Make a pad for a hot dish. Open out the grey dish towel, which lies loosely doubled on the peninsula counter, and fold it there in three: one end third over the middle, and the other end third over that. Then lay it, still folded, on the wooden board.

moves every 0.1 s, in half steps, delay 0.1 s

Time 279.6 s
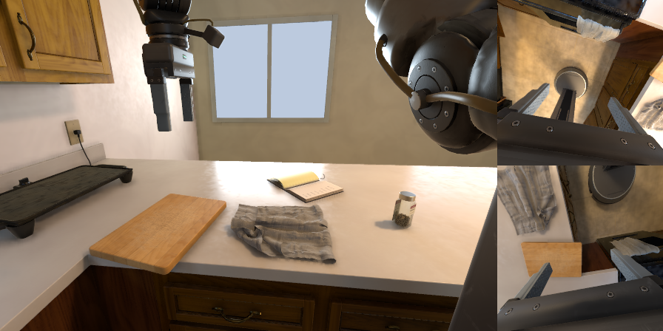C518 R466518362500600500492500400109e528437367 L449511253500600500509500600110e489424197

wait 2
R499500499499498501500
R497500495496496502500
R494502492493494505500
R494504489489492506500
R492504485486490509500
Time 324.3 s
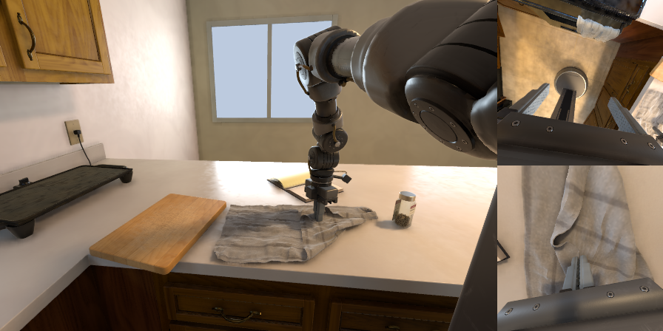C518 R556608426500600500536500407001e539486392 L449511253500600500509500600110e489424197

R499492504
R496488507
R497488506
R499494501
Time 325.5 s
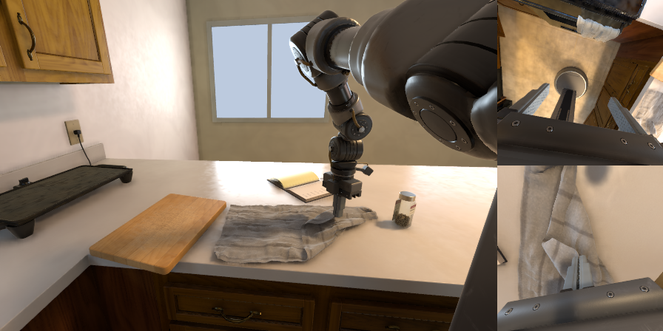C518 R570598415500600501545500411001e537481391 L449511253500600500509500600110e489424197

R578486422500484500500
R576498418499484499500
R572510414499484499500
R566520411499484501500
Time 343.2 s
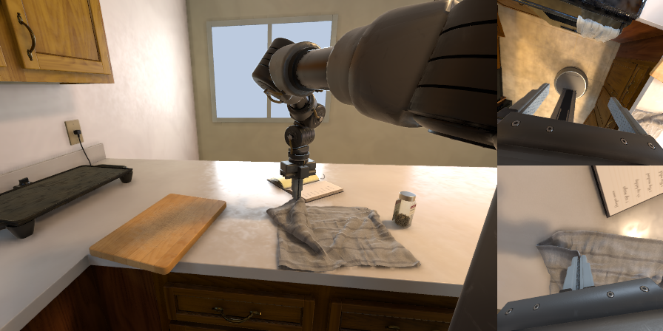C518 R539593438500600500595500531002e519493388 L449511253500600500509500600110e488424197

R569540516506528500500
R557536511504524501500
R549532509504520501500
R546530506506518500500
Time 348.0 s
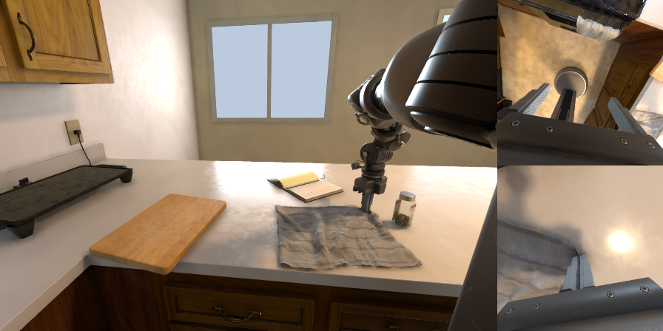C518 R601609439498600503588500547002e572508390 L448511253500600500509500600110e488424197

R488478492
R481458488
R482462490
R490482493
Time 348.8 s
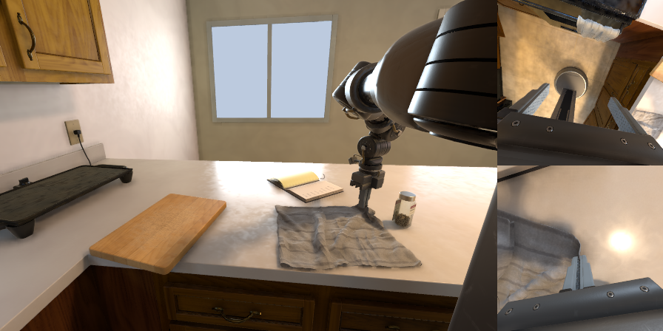C518 R598603438498600503588500547002e564504392 L449511253500600500509500600110e488424197

R490434508500514482500
R475400510502526480500
R456394507504534490500
R439400502503538503500e429472501
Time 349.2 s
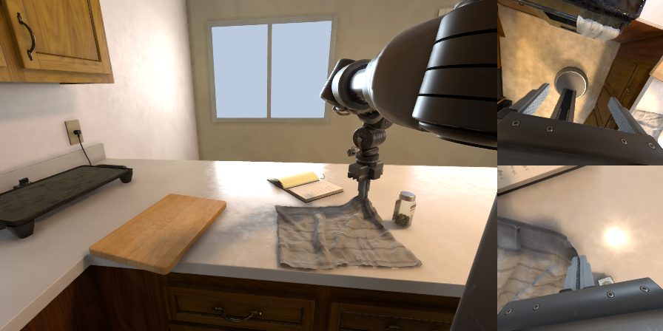C518 R596593439507600503591492540002e554501393 L449511253500600500509500600110e488424197

R426412501503540511500e439456496
R416426500504540514500e443438492
R405440501502540513500e441430488
R397458501500540508500e440434483
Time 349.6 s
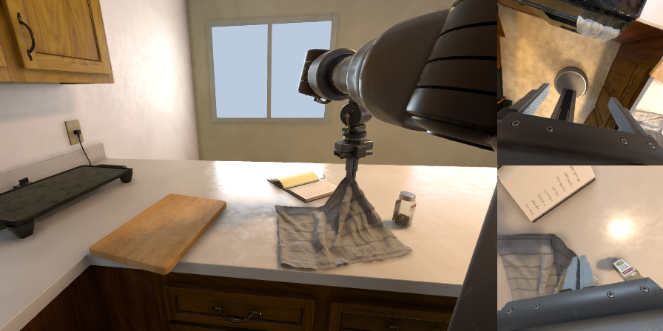C518 R583575440504600505599495515002e540494393 L449511253500600500509500600110e489424197

R388476502497542506500
R387500500499542504500
R388526502499540504500
R394550501500540503500
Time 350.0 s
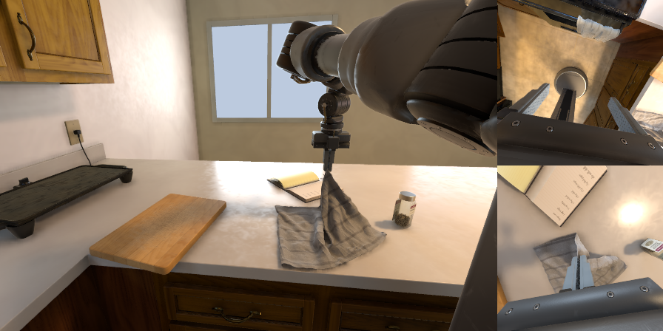C518 R562570441500600504599500487002e528483390 L448511253500600500509500600110e489424197

R402570501500540503500
R412584502501540501500
R424594501503540503500
R435594501503536503500
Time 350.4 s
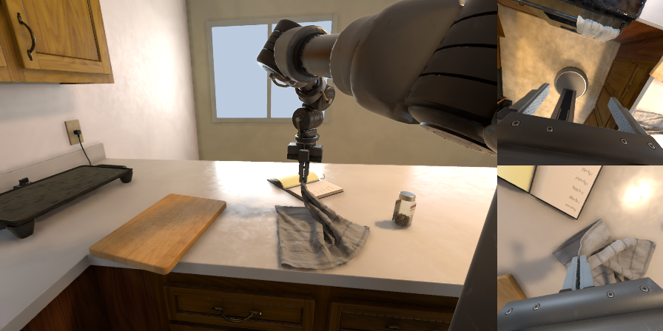C518 R543582441500600504592502461002e519486388 L449511253500600500509500600110e489424197

R452586500503534503500
R465576500501532501500
R476568500500536503500
R484550499502530504500
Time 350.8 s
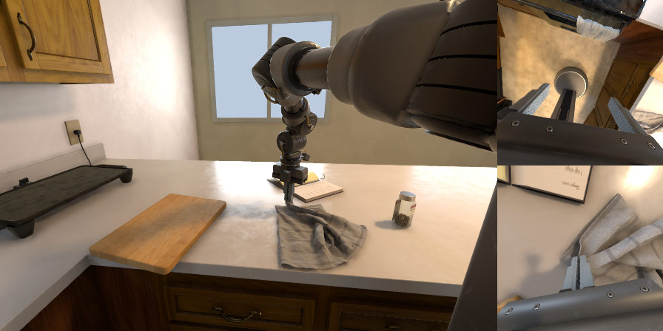C518 R532599442500600505580503441002e517494388 L448511253500600500509500600110e489424197

R493526499
R499506499
hold
hold
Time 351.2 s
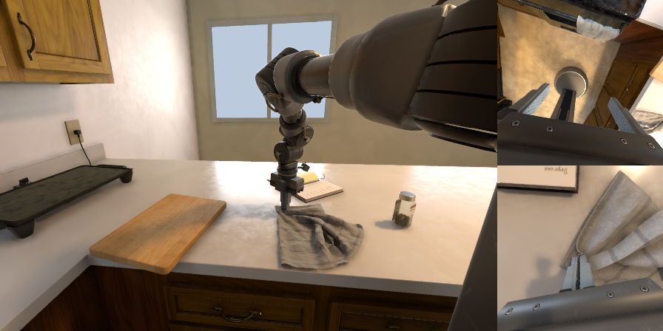C518 R530606442499600506572505430002e519497389 L449511253500600500509500600110e489424197

hold
R500500500500500500515
hold
hold
R500498500
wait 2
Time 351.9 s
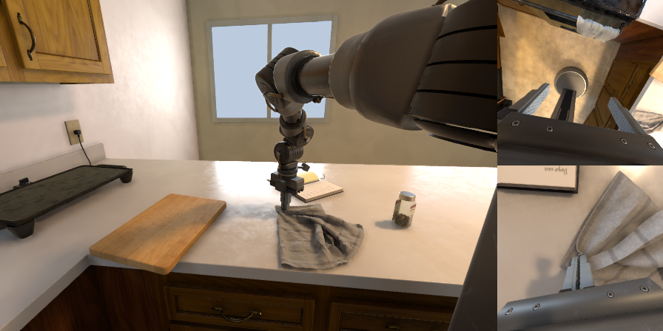C518 R530606442499600506572505431002e519497389 L449511253500600500509500600110e489424197

hold
hold
hold
R493498505
R486490509500498500511
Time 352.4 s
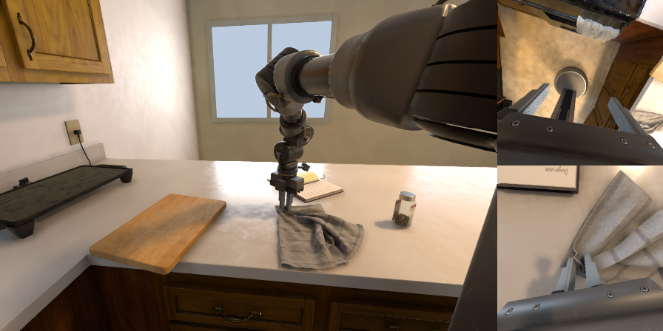C518 R530606442499600506572505431017e519497389 L449511253500600500509500600110e489424197

R489466509504486498500
R500444500504474498510
R529444483501466499500
R558462466494464497500
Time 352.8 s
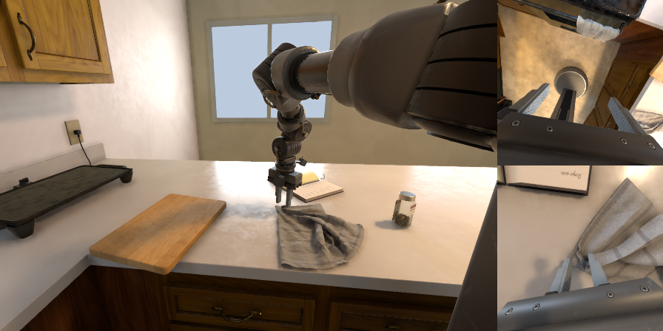C518 R529601443499600508577506437030e517494388 L449511253500600500509500600110e489424197

R584482452490464496500
R596492447487464496500
R600498445491466498500
R602498444494464497503
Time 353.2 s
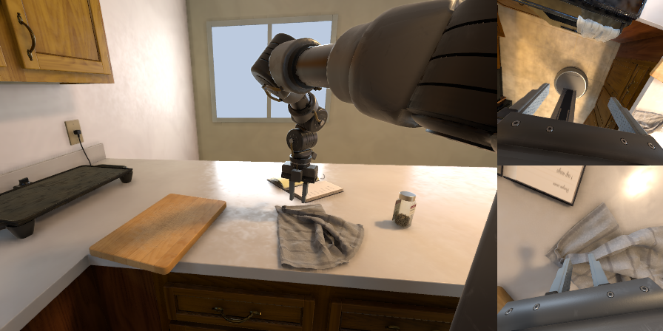C518 R542595435500600503590502457030e517491388 L449511253500600500509500600110e489424197

R597496442499464499500
R599494441499464499504
R599494441500466500500
R602496444500466500500
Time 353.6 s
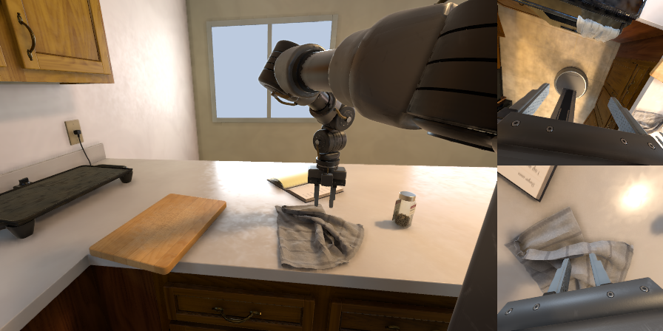C518 R561595424500600501598500480034e521494389 L448511253500600500509500600110e489424197

R602496444500464500500
R592496448499466499500
R562498464499478499500
hold
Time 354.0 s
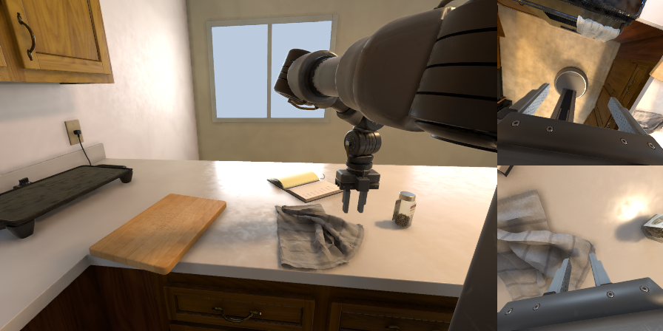C518 R580594413500600501600500503034e530497391 L449511253500600500509500600110e489424197

hold
hold
hold
R505524507500488500503
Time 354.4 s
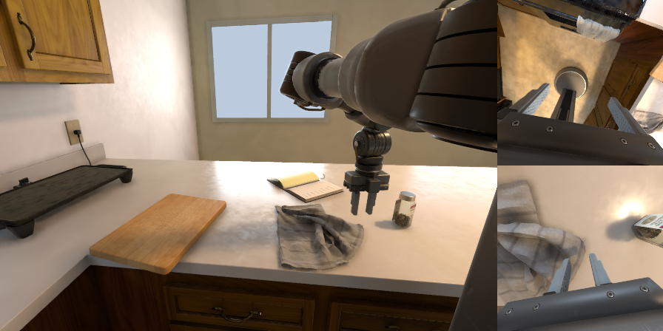C518 R583594411500600500600500507034e532498392 L448511253500600500509500600110e489424197

R511548512500476500500
R512562516500470500500
R511560515500472500500
R505548510500482500500
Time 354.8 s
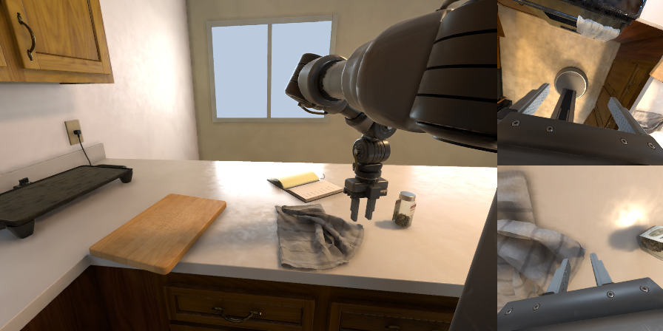C518 R585601413500600500598500519037e537500393 L449511253500600500509500600110e489424197

R503532503
R499516499
R499506499500500500487
R494500497
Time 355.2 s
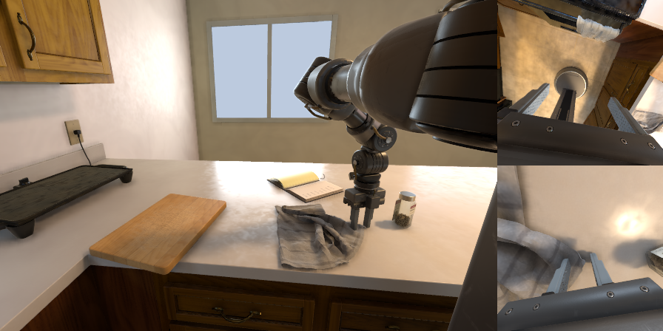C518 R586609414500600500596500527037e541501393 L449511253500600500509500600110e489424197

R490502496500500500474
R486502495
R484500497500500500493
R483502495500500500494
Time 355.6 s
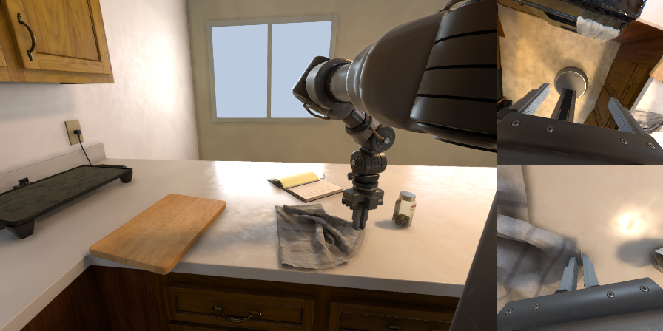C518 R584609413500600500596500527011e540501393 L449511253500600500509500600110e489424197

R486502495
hold
R494498497
R486478495
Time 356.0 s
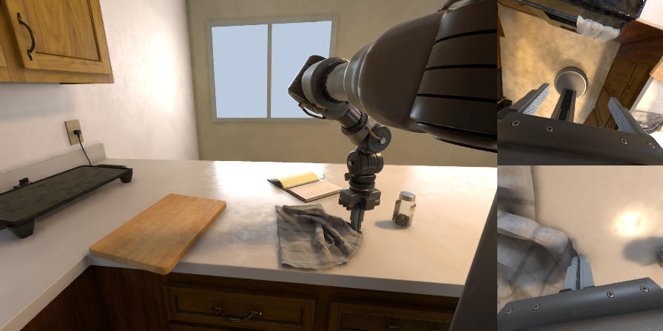C518 R581609413500600500596500527002e537501393 L449511253500600500509500600110e489424197

R478458494
R480462495
R490480496
hold
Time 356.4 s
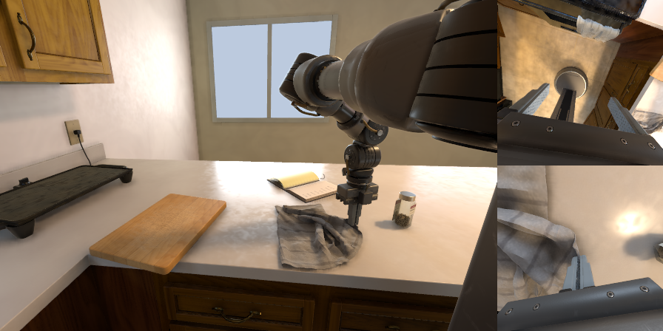C518 R578603412500600500596500527002e532499392 L449511253500600500509500600110e489424197

hold
hold
hold
hold
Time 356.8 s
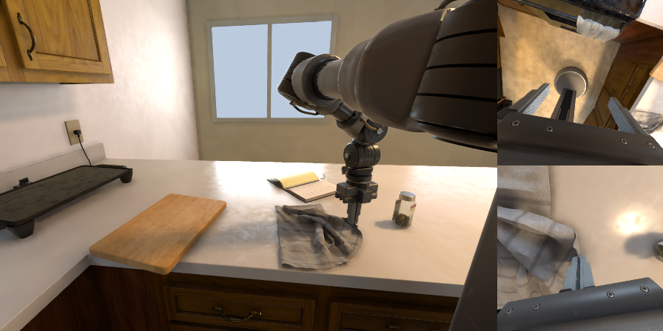C518 R578603412500600500596500527002e531499392 L449511253500600500509500600110e489424197

R477474471500494500500
R455452446500488500500
R437438430500482500500
R432442429500482500500
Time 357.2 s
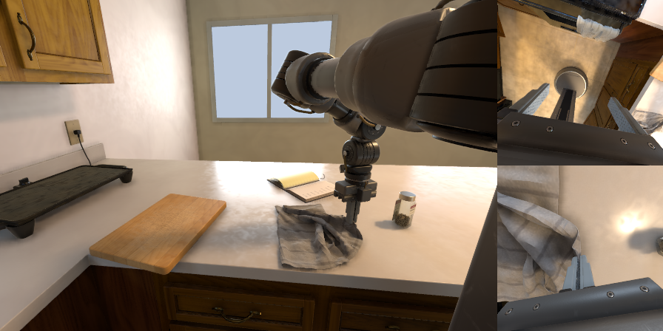C518 R574599408500600500595500530002e525497390 L449511253500600500509500600110e489424197

R428452427500480500500
R424464429500480500500
R417484431500480500500e408492450
R411502434499480501500
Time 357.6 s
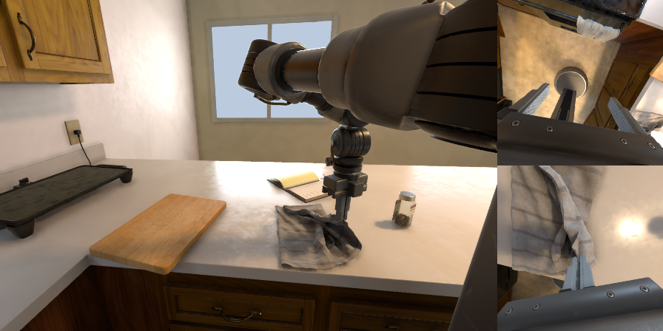C518 R560589394500600501591499542002e507493383 L448511253500600500509500600110e489424197

R409522440497478500500
R411536447499478499500
R418546456500482500500
R426550463500484500500
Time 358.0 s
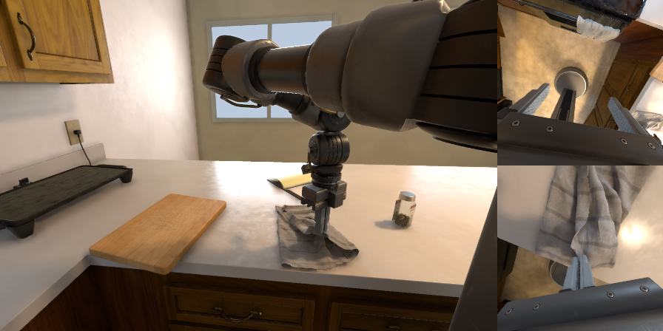C518 R543592383500600500584500555002e490494373 L449511253500600500509500600110e489424197

R438548471499488501500
R449544476499490501500
R454540480500490500500
R457536482500490500500
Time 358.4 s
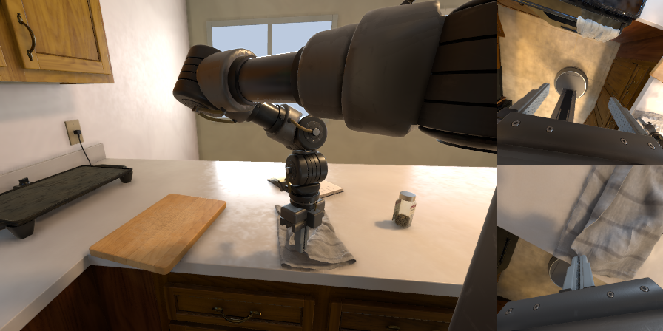C518 R531600377500600500579500561002e480500364 L448511253500600500509500600110e489424197

R471524487
hold
hold
hold
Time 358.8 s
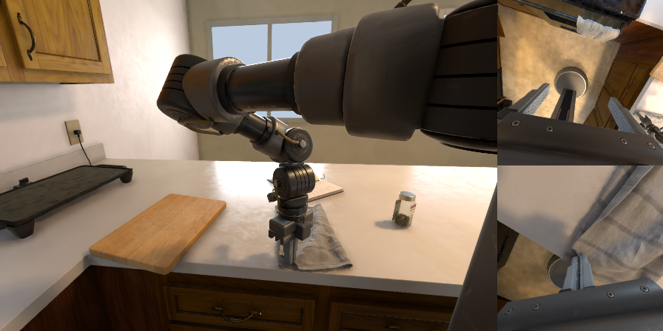C518 R524606374500600500576500565002e475503359 L448511253500600500509500600110e489424197

hold
hold
hold
hold
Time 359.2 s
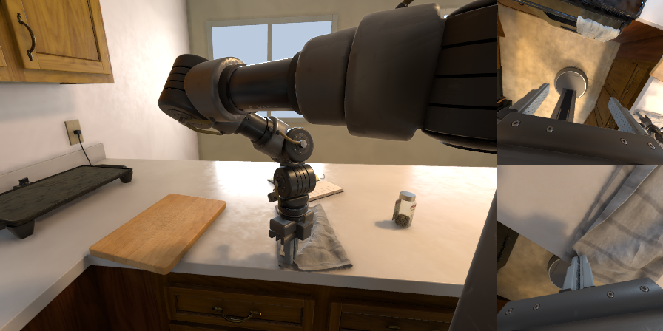C518 R524606375500600500576500565002e475503359 L449511253500600500509500600110e489424197

R500500500500500500515
hold
hold
hold
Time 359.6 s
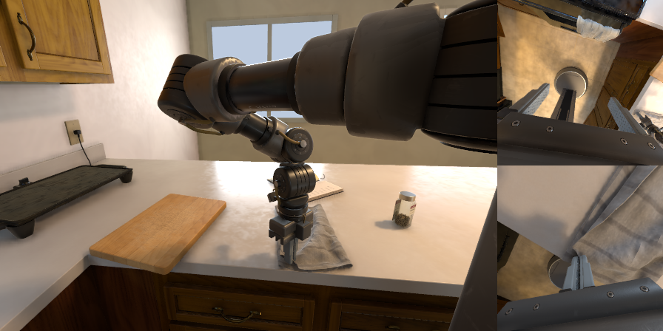C518 R524606375500600500576500565010e475503359 L449511253500600500509500600110e489424197

hold
hold
R496498496
R490496491
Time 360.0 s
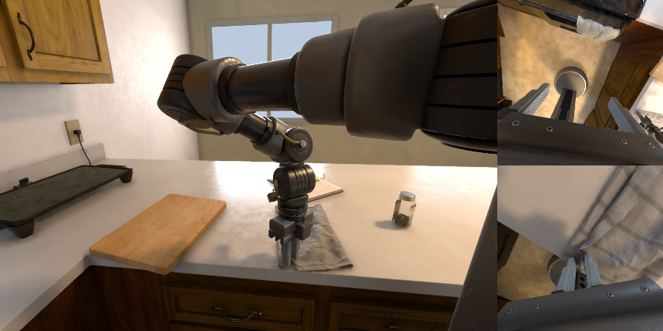C518 R524606375500600500576500565017e475503359 L449511253500600500509500600110e489424197

R479478484500502500524
R469450483500508500500
R470444486500510500500
R481464491
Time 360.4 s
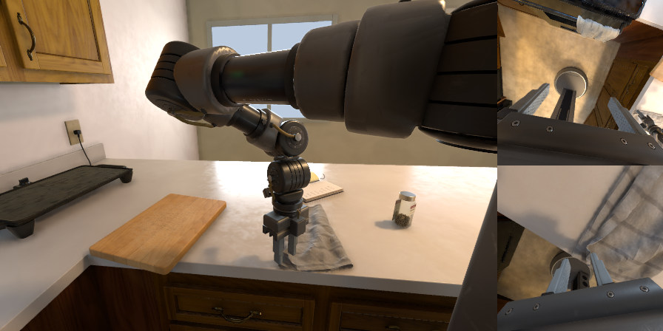C518 R519600372500600500578500563041e472499355 L449511253500600500509500600110e489424197

R494488497500502500500
hold
hold
hold
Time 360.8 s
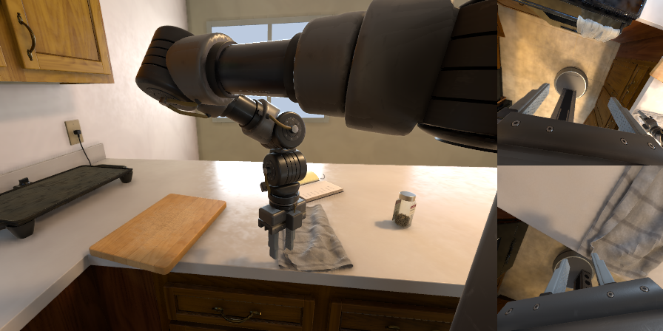C518 R518598372500600500579500562041e471495352 L449511253500600500509500600110e489424197

hold
hold
hold
R511502523500486500507
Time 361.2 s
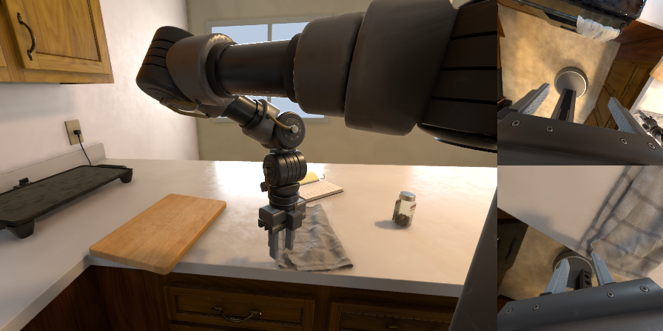C518 R518598372500600500579500562041e471495352 L449511253500600500509500600110e489424197

R522504550500470500513
R531506568500460500500
R534506570500458500510
R533506568500458500500
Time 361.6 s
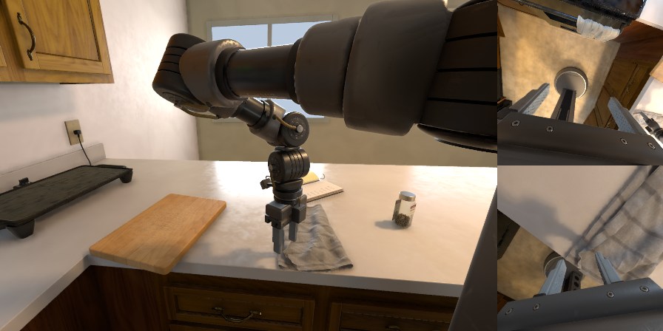C518 R522599381500600500566500575061e475496358 L449511253500600500509500600110e489424197

R532504566500458500506
R530504565500460500500
R532504566501460501507
R532504566501460501500
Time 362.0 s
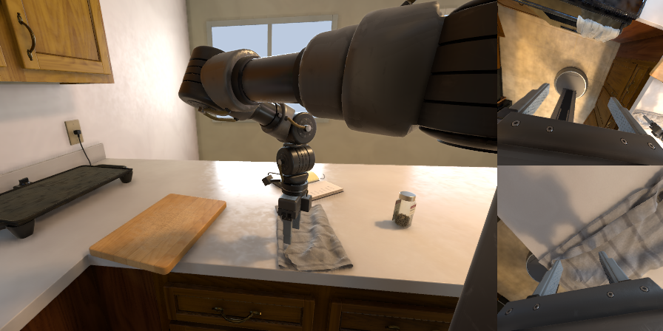C518 R529600393500600500543500591074e482499366 L449511253500600500509500600110e489424197

R530508565501460501500
R526522555501462499500
R521534543501468499500
R507536525500480500500
